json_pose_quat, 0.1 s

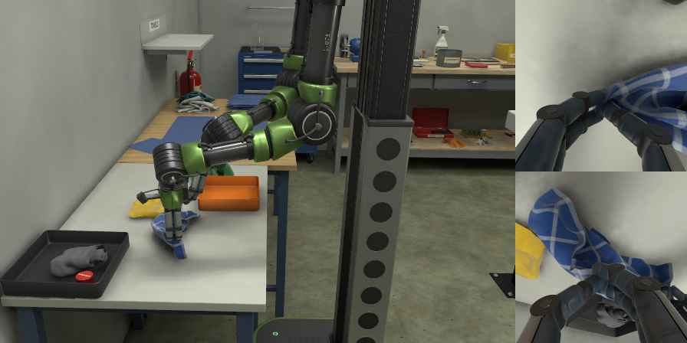R 429 62 111, 32 18 -93, -61 79 -5, 0, tips 0 -3 144, 12 -1 146, -12 4 147. L 440 216 76, 0 1 -100, 21 -98 -1, 0, tips 0 6 146, 12 -5 148, -12 -4 147. Base. Camera 221 1305 686, 0 -93 -37, -100 -1 1
{"right": {"position": [0.429, 0.062, 0.111], "rotation": [0.187, -0.319, 0.929, 0.035], "gripper": 0.000, "thumb": [0.000, -0.003, 0.144], "index": [0.012, -0.001, 0.146], "middle": [-0.012, 0.004, 0.147]}, "left": {"position": [0.440, 0.216, 0.076], "rotation": [0.004, -0.995, -0.104, 0.001], "gripper": 0.000, "thumb": [0.000, 0.006, 0.146], "index": [0.012, -0.005, 0.148], "middle": [-0.012, -0.004, 0.147]}, "base": [0.000, 0.000, 0.000]}

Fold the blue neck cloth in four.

{"right": {"position": [0.435, 0.057, 0.100], "rotation": [0.188, -0.317, 0.929, 0.036], "thumb": [0.000, 0.015, 0.133], "index": [0.012, -0.016, 0.137], "middle": [-0.012, -0.016, 0.137]}, "left": {"position": [0.454, 0.208, 0.057], "rotation": [0.008, -0.996, -0.093, 0.001], "thumb": [0.000, -0.016, 0.133], "index": [0.012, 0.016, 0.137], "middle": [-0.012, 0.014, 0.138]}}
